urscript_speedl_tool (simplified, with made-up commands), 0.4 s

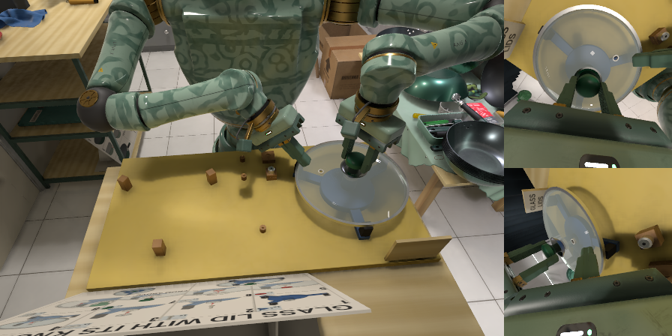R 106 486 470, 67 70 -26, -66 71 24, 0. L 205 451 434, 0 100 0, -59 0 81, 40. Base. Camera 573, -1 74 68, 100 2 0

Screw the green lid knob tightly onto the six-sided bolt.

right: speedl(in_tool([0.000, 0.000, 0.000, 0.00, 0.00, 0.00]), a=5)
right: rq_move(254)
left: speedl(in_tool([-0.002, 0.000, -0.002, 0.02, 0.00, 2.03]), a=5)
left: rq_move(254)
set_base([0.000, 0.000, 0.000])
